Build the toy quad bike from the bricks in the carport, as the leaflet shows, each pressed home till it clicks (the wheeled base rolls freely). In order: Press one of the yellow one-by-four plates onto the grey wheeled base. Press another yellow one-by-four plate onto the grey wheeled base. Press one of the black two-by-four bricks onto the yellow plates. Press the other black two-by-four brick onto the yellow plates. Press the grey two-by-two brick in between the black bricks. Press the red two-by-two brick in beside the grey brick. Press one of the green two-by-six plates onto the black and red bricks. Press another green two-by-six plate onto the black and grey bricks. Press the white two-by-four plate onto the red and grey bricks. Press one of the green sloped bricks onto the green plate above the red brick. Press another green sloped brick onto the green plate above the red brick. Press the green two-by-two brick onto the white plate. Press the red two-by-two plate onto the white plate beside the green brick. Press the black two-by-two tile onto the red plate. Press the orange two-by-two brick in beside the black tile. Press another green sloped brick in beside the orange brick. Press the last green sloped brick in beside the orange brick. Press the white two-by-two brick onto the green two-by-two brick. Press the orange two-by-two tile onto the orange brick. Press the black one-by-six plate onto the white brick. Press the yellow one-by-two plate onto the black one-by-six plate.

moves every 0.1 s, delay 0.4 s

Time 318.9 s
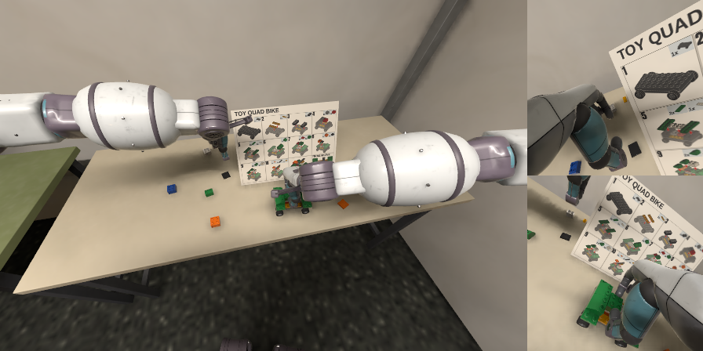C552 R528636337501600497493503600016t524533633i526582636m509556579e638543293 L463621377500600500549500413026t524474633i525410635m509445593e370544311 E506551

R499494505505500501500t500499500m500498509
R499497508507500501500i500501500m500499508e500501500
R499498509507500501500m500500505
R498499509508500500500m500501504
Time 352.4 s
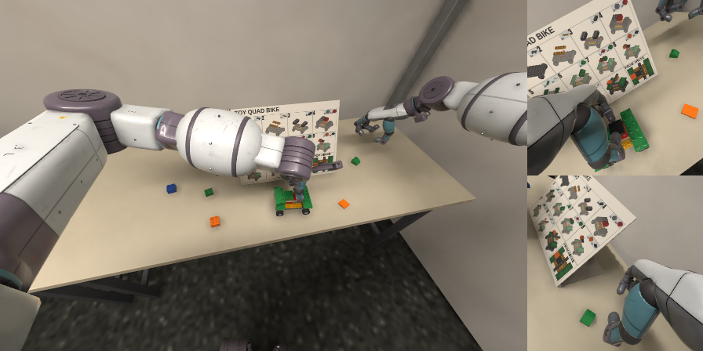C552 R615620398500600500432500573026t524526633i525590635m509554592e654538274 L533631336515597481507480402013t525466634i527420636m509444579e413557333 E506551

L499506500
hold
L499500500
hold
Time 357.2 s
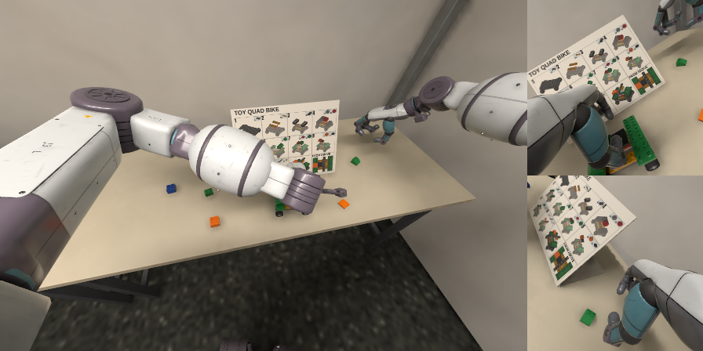C552 R615620398500600500432500573026t524526633i525590635m509554592e654538274 L532634341506599513506512401023t525472633i525412635m509446592e422557336 E506551

hold
hold
L499503502
L498506504
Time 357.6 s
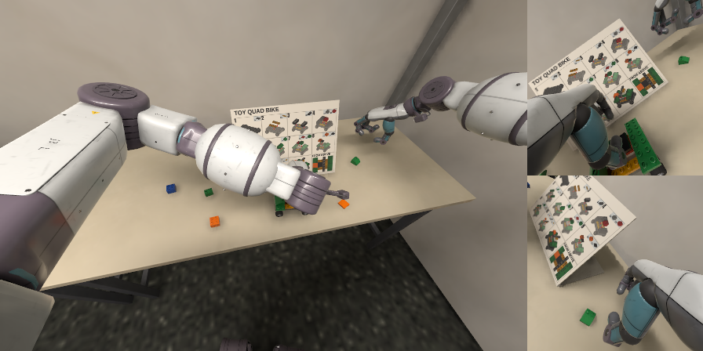C552 R615620398500600500432500573026t524526633i525590635m509554592e654538274 L532633343500599517504517402023t525472633i525412635m509446593e426556336 E506551

L498507503
L499507501
L500508500
L500510500e502502500
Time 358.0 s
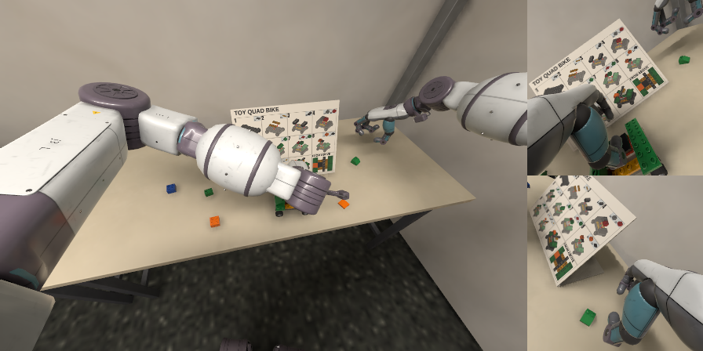C552 R615620398500600500432500573026t524526633i525590635m509554592e654538274 L532634344499598517504517402023t525472633i525412635m509446593e426556337 E506551

L499511501t499501502
L499513501
L499515501
L499517502t500503504
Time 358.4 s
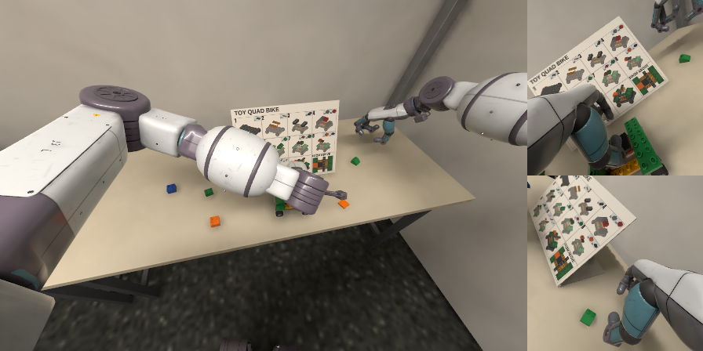C552 R615620398500600500432500573026t524526633i525590635m509554592e654538274 L532636344500599517504517402022t525471631i525412635m509446593e425557337 E506551

L498517502
Lt501504505
Lt502505506
Lt502506506
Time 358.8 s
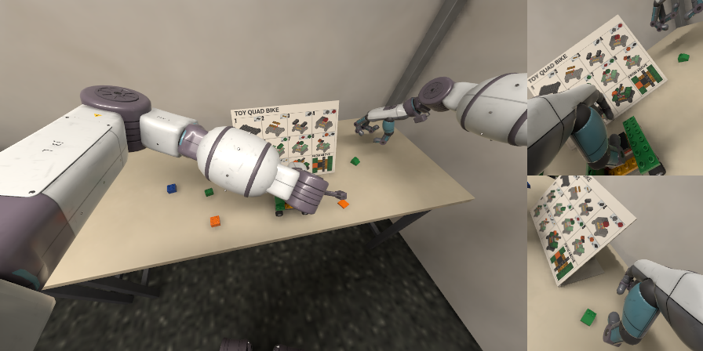C552 R616620398500600500432500573026t524526633i525590635m509554592e654538275 L532637344500599516504516401020t523469630i525412635m509446593e426558337 E506551

L498513502t502507507
L498511503
L498508503t502508507
L498506502t501508507
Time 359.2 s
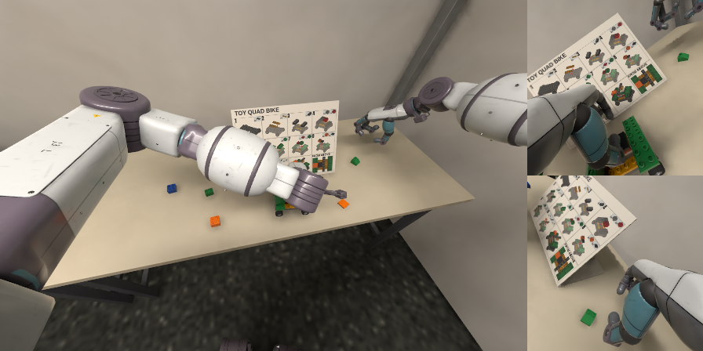C552 R616620398500600500432500573026t524526633i525590635m509554592e654538275 L532637344500599515504515401020t523469630i525412635m509446593e425558337 E506551

L499505501t501508506
L499504500e504499501
L499504500
Lt500507503
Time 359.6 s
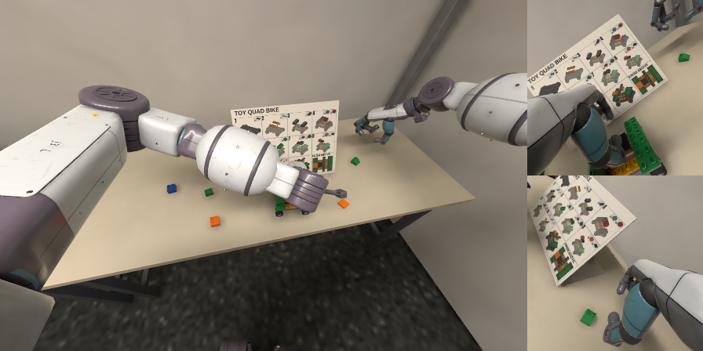C552 R615620398500600500432500573026t524526633i525590635m509554592e654538274 L532636344500599515504515401021t525470633i525412635m509446593e425557337 E506551

Lt500507502
Lt500506501
Lt499506501
Lt499506501
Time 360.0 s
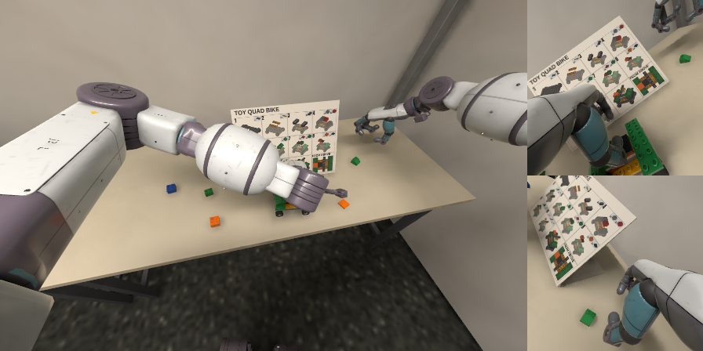C552 R615620398500600500432500573026t524526633i525590635m509554592e654538274 L532635344500599516504516401023t525472636i525412635m509446593e425556337 E506551

Lt499505501
Lt499505501
hold
Lt500506501i500498500
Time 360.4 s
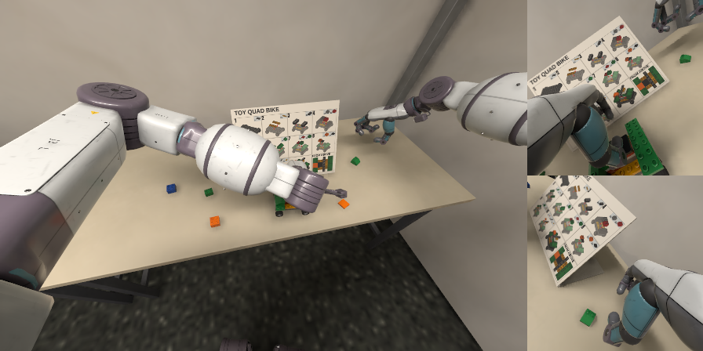C552 R615620398500600500432500573026t524526633i525590635m509554592e654538274 L532635345500599517504517401023t525473635i525412635m509446593e425556336 E506551

L500501499t500506501
L500498500500500500500t500506501
L500495500t500505500
L499491500t500502500
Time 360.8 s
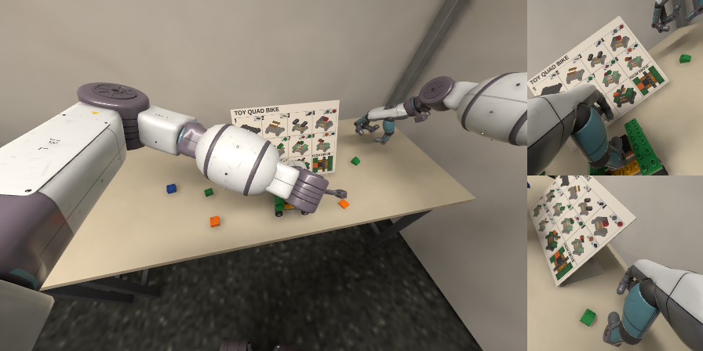C552 R615620398500600500432500573026t524526633i525590635m509554592e654538274 L532635344500599517504517401024t524473634i525412635m509446593e425556337 E506551

L498483499500501500500t501496499
L493477498499504500500t501495499e487482499
L478480492498511502500e466475494
L461488486498519503500e443474485
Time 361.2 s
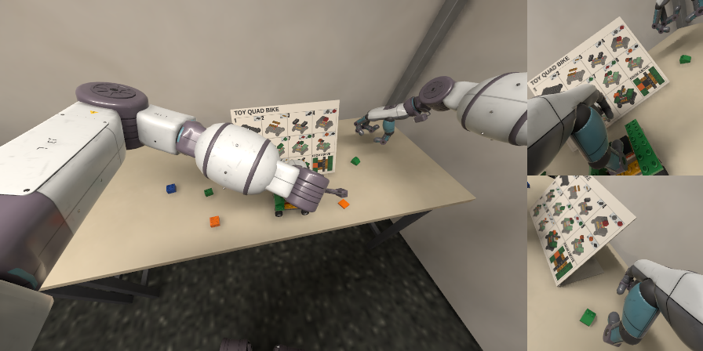C552 R615620398500600500432500573026t524526633i525590635m509554592e654538274 L532634344500599516504516401031t524479634i525410635m509446593e425556336 E506551

L451494483497524503500t500499500e426476475
L447498482497526503500e419479466
L447499482497527503500e419478458
L447501481496527503500e420479450
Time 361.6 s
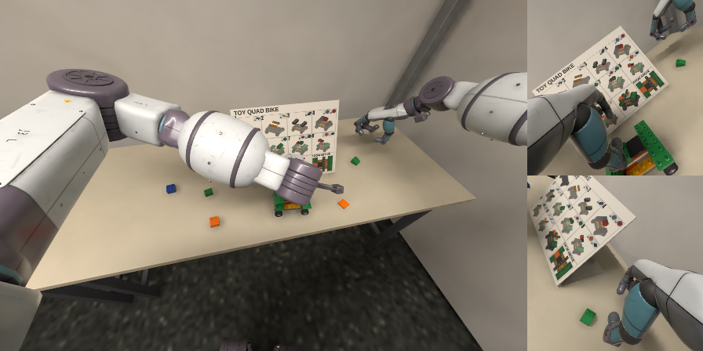C552 R615620398500600500432500573026t524526633i525590635m509554592e654538274 L526626342499599515494515401026t524475633i525410635m509446593e418549336 E506551

L448500482496526503500e424481444
L447501482495526502500e430480438
L447501482495527502500e435481434
L447500482496526501500e444479433
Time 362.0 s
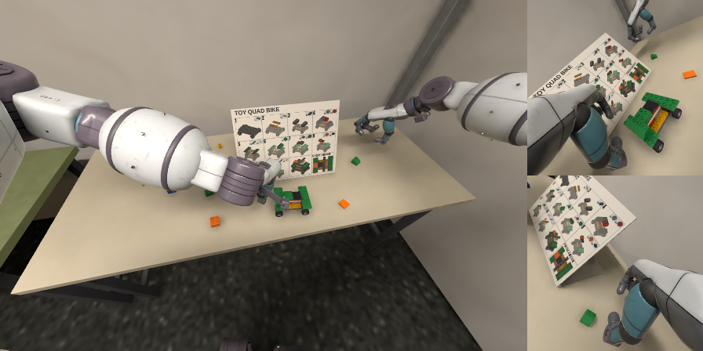C552 R615620398500600500432500573026t524526633i525590635m509554592e654538274 L505625335499599512458511410026t524474634i525410635m509446593e388540324 E506551

Re500501500 L453500483496524501500e456482440
Re500501500 L458499486496521501500e468483449
L462501488496519501500e476485457
L465504489497517501500
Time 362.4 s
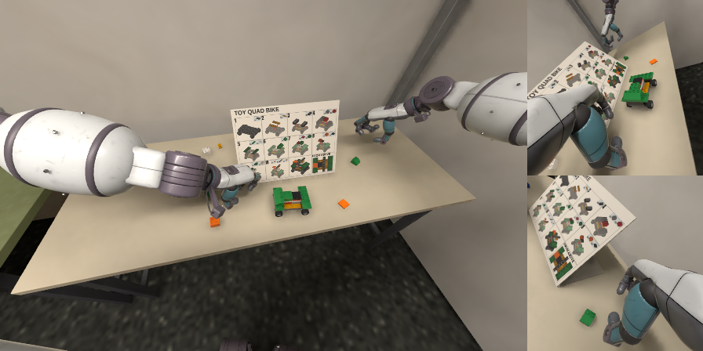C552 R615620398500600500432500573026t524526633i525590635m509554592e654538274 L484625327499600507428504431026t524474633i525410635m509446593e360532300 E506551

L468506490497516501500e484499468
L470511490497515500500e487512471
L477524493497512500500e490519483
Re500499500 L485535496498507501500e497522497
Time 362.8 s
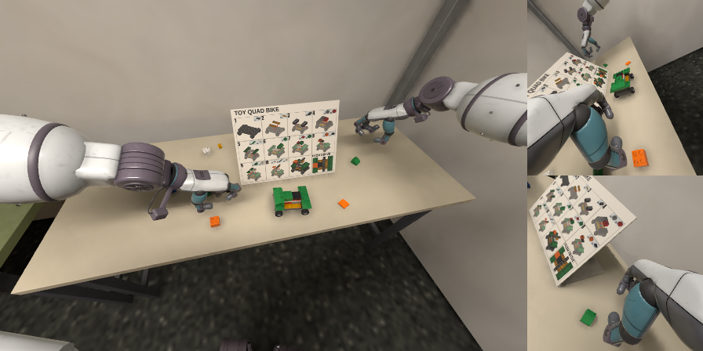C552 R615620398500600500432500573026t524526633i525590635m509554592e654539274 L467625321500600504411502455026t524474633i525410635m509446593e344526278 E506551

L493535499498503501500e502519505
L498526500e501514505
L500513500
L500504499
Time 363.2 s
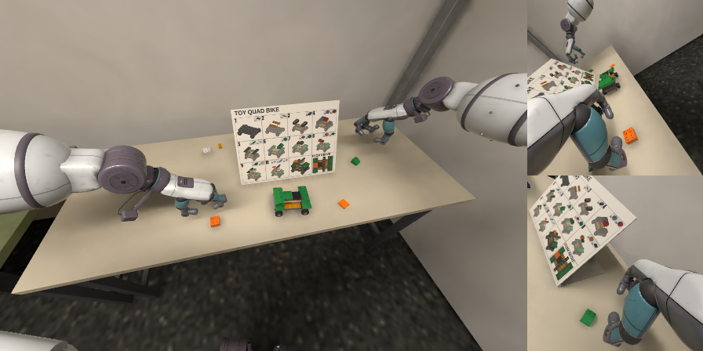C552 R616620398500600500432500573026t524526633i525590635m509554592e654538274 L457632318501600501404501473026t524474633i525410635m509446593e339530266 E506551

hold
hold
L508508502500502500500e506503513
L515516504500503500500e510507523
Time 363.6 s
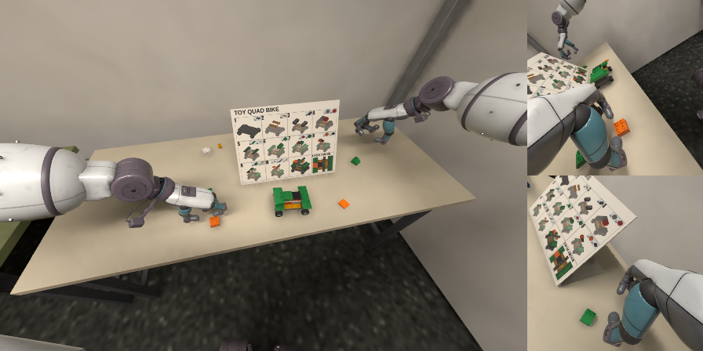C552 R615620398500600500432500573026t524526633i525590635m509554592e654538274 L455641317500600499403500474026t524474633i525410635m509446593e339535268 E506551

L514520504500503500500e510513521
L508519503e505514511
L503516501e504513506
L501514500e502511503
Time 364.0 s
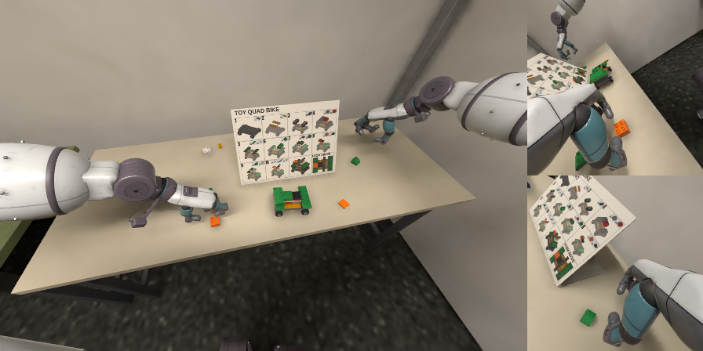C552 R615620398500600500432500573026t524526633i525590635m509554592e654538274 L457643318500600500403500476026t524474633i525410635m509446593e340536270 E506551

L500508499
hold
hold
hold
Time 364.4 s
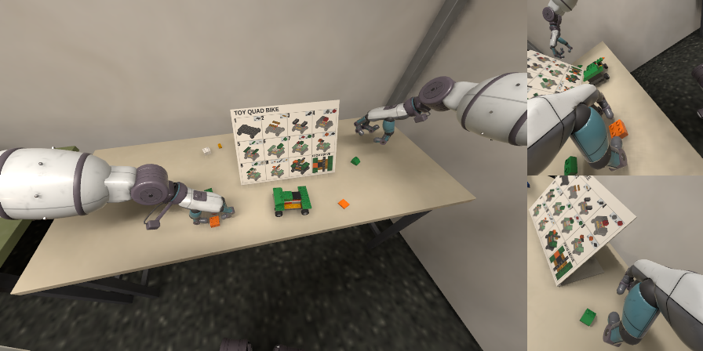C552 R615620398500600500432500573026t524526633i525590635m509554592e654538274 L460650319500600500403500477026t524474633i525410635m509446593e343541276 E506551

L500500500t500498500i500502500
Lt500495500i500505500
Li500505500
Lt500496500i501505500
Li501505500
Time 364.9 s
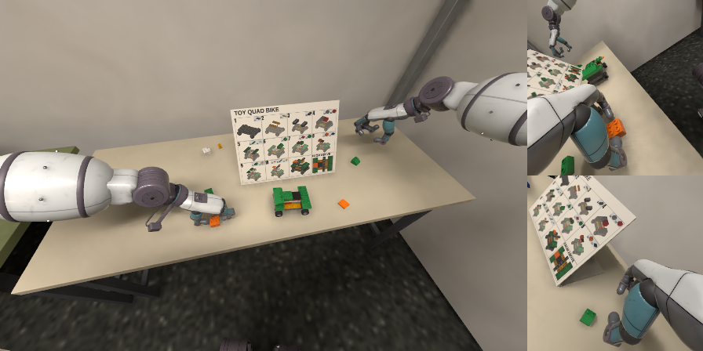C552 R615620398500600500432500573026t524526633i525590635m509554592e654538274 L460651319500600500403500477026t524474633i525410635m509446593e343543276 E506551

Lt500498500i501505500
Lt499498500i500505500
Lt500500499i500502499
Lt501494497i501506497m500500497
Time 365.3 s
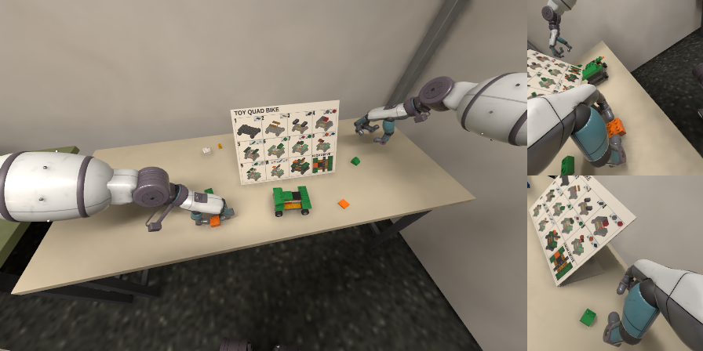C552 R615620398500600500432500573026t524526633i525590635m509554592e654538274 L460652319500600500403500477018t525469634i525415635m509446593e343543276 E506551

Lt501489496i502510495m500501496
Lt501488496i502511495
Lt501487496i502513495m500500496
Li502514495m500500496
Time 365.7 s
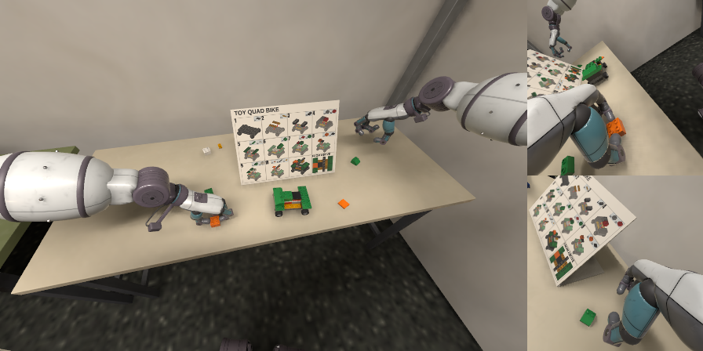C552 R615620398500600500432500573026t524526633i525590635m509554592e654538274 L460651319500600500403500477015t524468634i526419636m509446593e343543276 E506551

Lt501487495m500500496
Lm500500496
hold
Lm500500496
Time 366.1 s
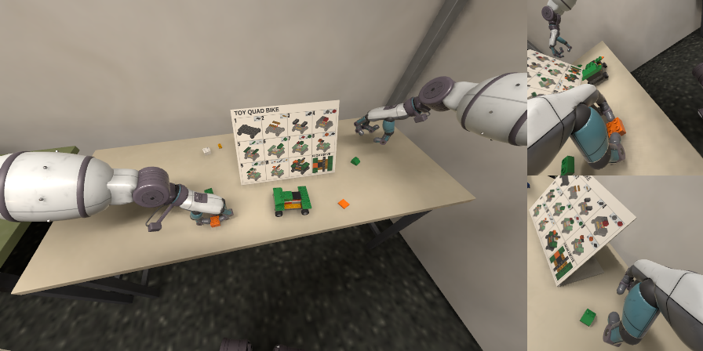C552 R615620398500600500432500573026t524526633i525590635m509554592e654538274 L460652319500600500403500477013t525466633i526420635m509446588e343543276 E506551

hold
hold
L500497500m500499498
L500493500e496501494
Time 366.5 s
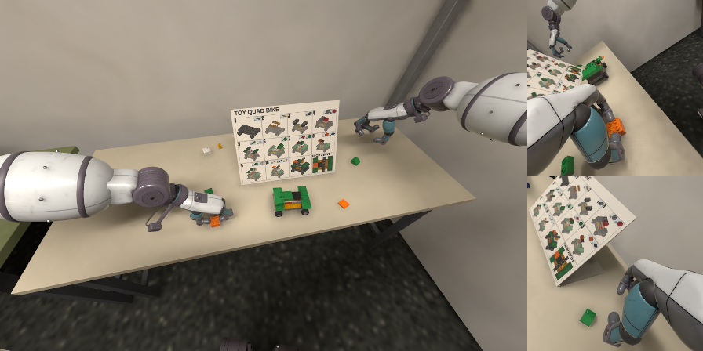C552 R615620398500600500432500573026t524526633i525590635m509554592e654538274 L460651319500600500403500477013t525466633i526420636m509446583e343543276 E506551

L500490500e496503492
L500490500e496504492
L500491500e497499495
L500491500e498499496
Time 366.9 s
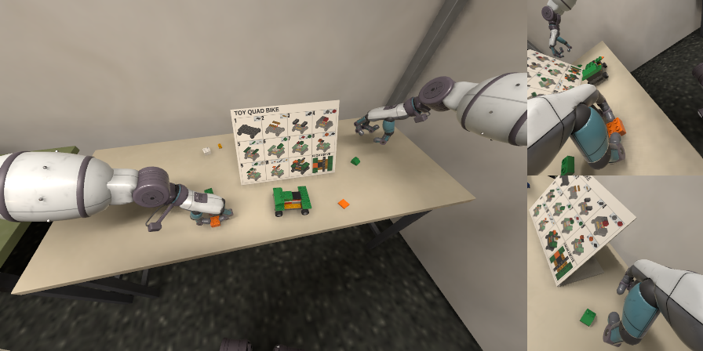C552 R615620398500600500432500573026t524526633i525590635m509554592e654538274 L460651319500600500403500477013t525466633i526420636m509446580e343543276 E506551

L500485501e497497494
L500478500e496494492
L500467500
L502461500500499500500
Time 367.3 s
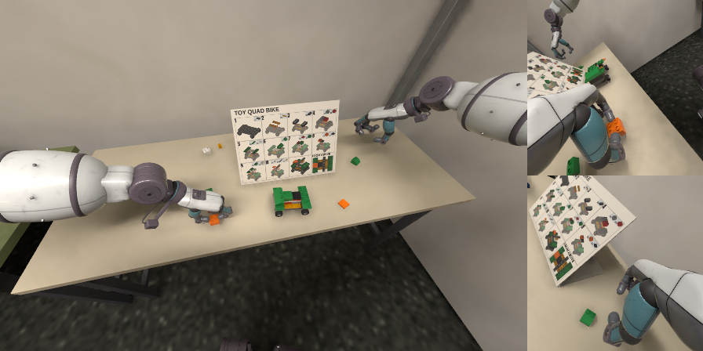C552 R615620398500600500432500573026t524526633i525590635m509554592e654538274 L460647318500600500403500477013t525466633i526420636m509445579e342543273 E506551

L512460503499494500500
L523464505498489500500
L534477508497483500500
L541490510497480501500e520509540
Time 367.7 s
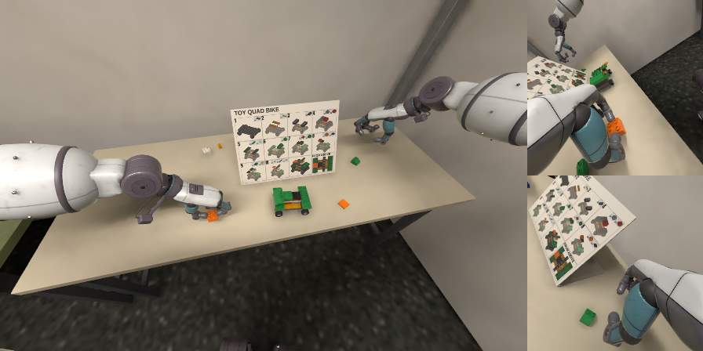C552 R615620398500600500432500573026t524526633i525590635m509554592e654538274 L460638319500600500403500477013t525466633i526420636m509445579e340541270 E506551

L547497511497477501500
L551499512497475500500
L553499513497473500500
L555500513497473501500e552516562
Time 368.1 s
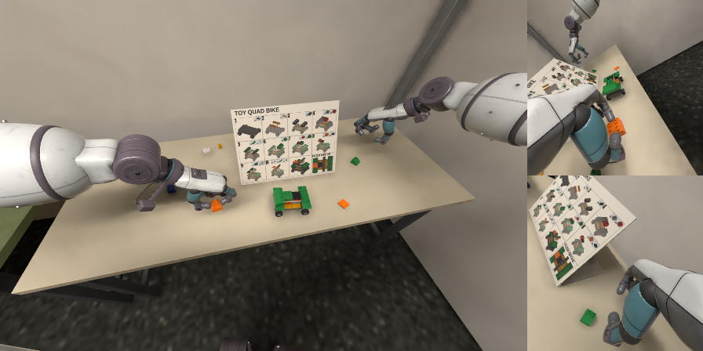C552 R615620398500600500432500573026t524526633i525590635m509554592e654538274 L469624321500600498407499464013t525466633i526420636m509445579e342539274 E506551

L556500514497472502500e561515563
L556501514497472502500e569513560
L556501513497473503500e574511556
L555500513497473503500e579511549
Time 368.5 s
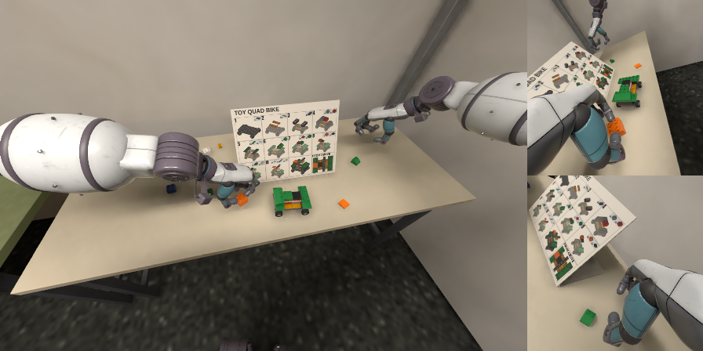C552 R615620398500600500432500573026t524526633i525590635m509554592e654538274 L488623325500600492425495434013t525466633i526420636m509445579e356544296 E506551

L556501512497473504500e582512543
L555502512497473505500e584511536
L551507511497475505500e579510528
L544514510497478504500e568512519
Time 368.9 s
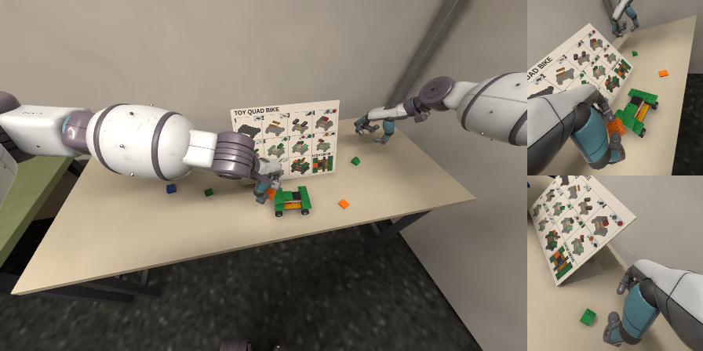C552 R615620398500600500432500573026t524526633i525590635m509554592e654538274 L510623330501599487456488411013t525466633i526420636m509445579e383549320 E506551

L531520507498485503500
L515522503499493502500
L503517501
L498509500501500500500
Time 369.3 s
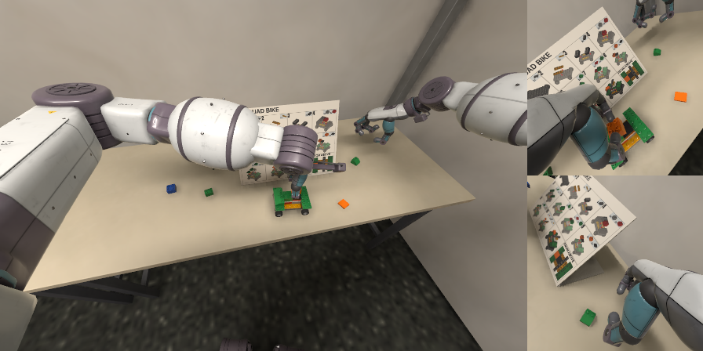C552 R615620398500600500432500573026t524526633i525590635m509554592e654538274 L532624335501598482492482402013t525466633i526420636m509445579e415554334 E506551

hold
L500501500
hold
hold
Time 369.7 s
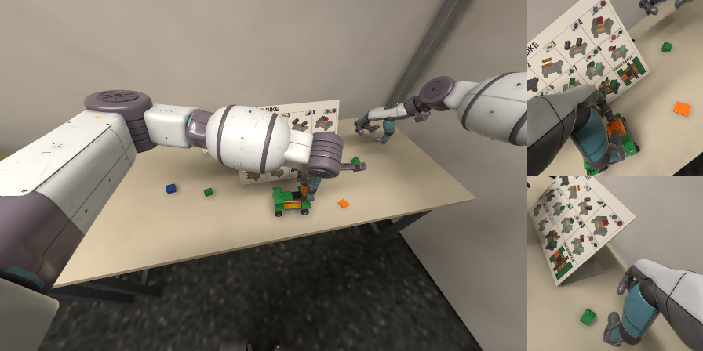C552 R615620398500600500432500573026t524526633i525590635m509554592e654538274 L540632336501598480506480402013t525466633i526420636m509445579e428559336 E506551

L499501501
L499502502500500499500
L499506502
L500508501
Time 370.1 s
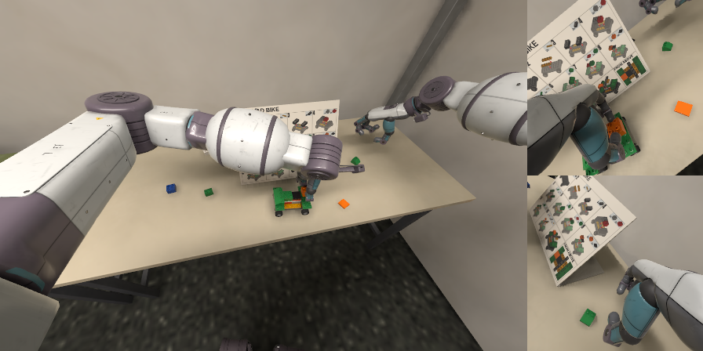C552 R615620398500600500432500573026t524526633i525590635m509554592e654538274 L540632337501598481506481402013t525466633i526420636m509445579e428560336 E506551

L500506500i503514493m500499500
L499502499
hold
L498501500
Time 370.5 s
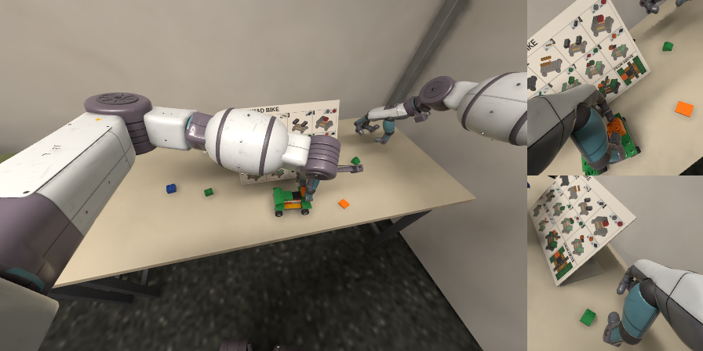C552 R615620398500600500432500573026t524526633i525590635m509554592e654538274 L540633337501598481506481402013t525466633i526420636m509445579e427560336 E506551

L499503500
L499506500
L500505499
L500502498
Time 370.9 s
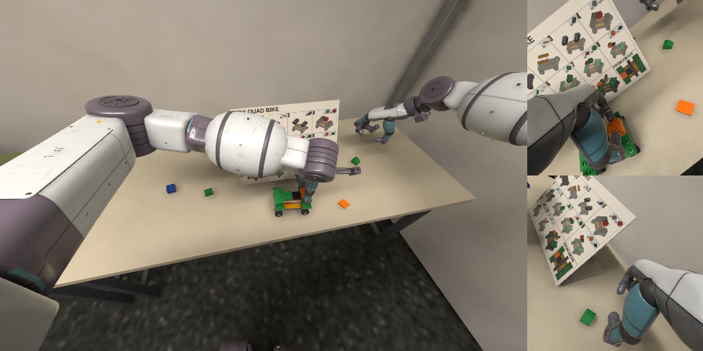C552 R615620398500600500432500573026t524526633i525590635m509554592e654538274 L540635337502598481506481402013t525466633i527420635m509444579e427561336 E506551

hold
L500502497
L500502499
L500502501
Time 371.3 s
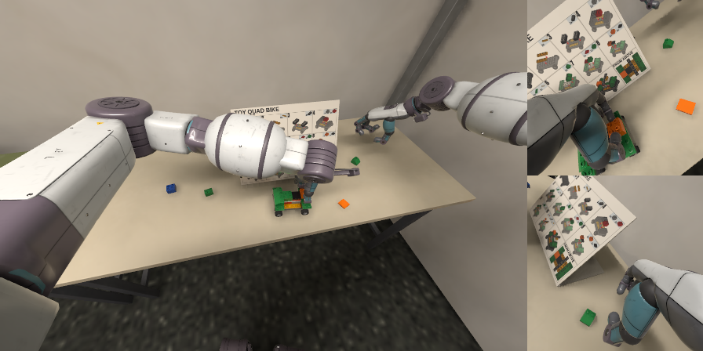C552 R615620398500600500432500573026t524526633i525590635m509554592e654538274 L540636337502598481506481402013t525466633i527420635m509444579e426562336 E506551

L500501500
L500501499
L500501498503500500500e503497501
L500501497507500501500
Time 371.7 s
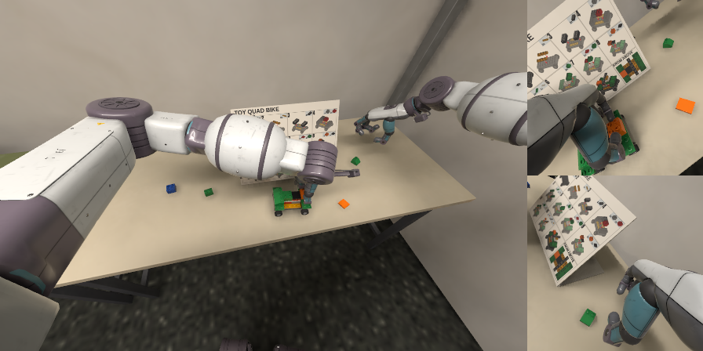C552 R615620398500600500432500573026t524526633i525590635m509554592e654538274 L539636336502598481506481402013t525466633i527420635m509444579e426562335 E506551

L501501497509500501500
L501501497508500501500
L500502498508500500500
L500502498507500500500
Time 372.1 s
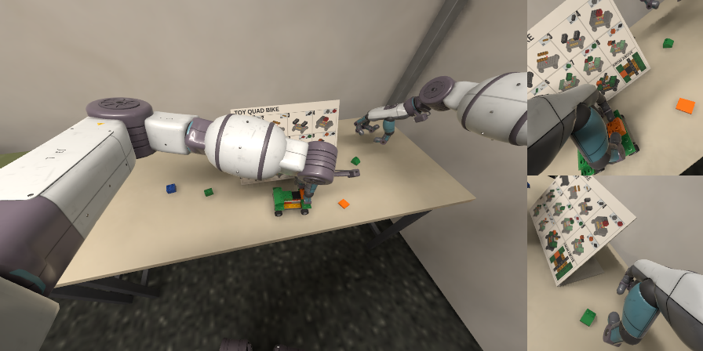C552 R615620398500600500432500573026t524526633i525590635m509554592e654538274 L539636336502598482506482402013t525466633i527420635m509444579e427562335 E506551

L500502500
L500503502
L500505501
L500506501
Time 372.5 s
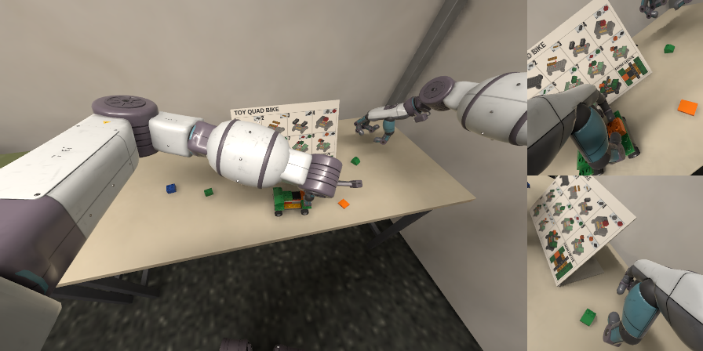C552 R615620398500600500432500573026t524526633i525590635m509554592e654538274 L540636336501600494506494400013t525466633i527420635m509444579e429562336 E506551

L500507501
hold
L499504501
L499502501
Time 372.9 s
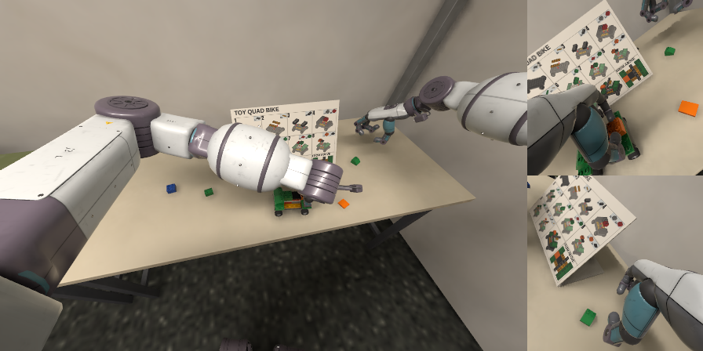C552 R615620398500600500432500573026t524526633i525590635m509554592e654538274 L540637336501600497506497400013t525466633i527420635m509444579e430562336 E506551

hold
L500502501
hold
hold
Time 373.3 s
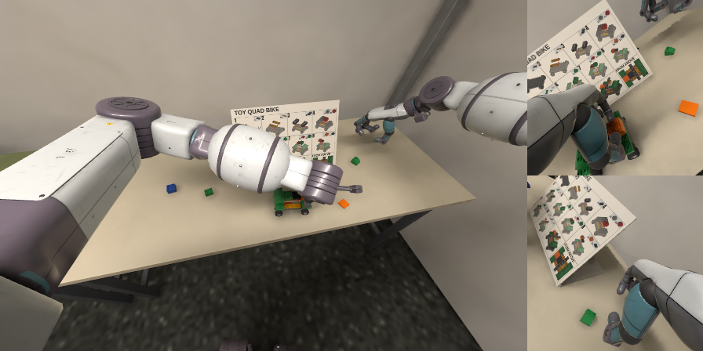C552 R615620398500600500432500573026t524526633i525590635m509554592e654538274 L540637336501600498506497400013t525466633i527420635m509444579e430563336 E506551

hold
L500500500e501496501
L500499500
L500497500
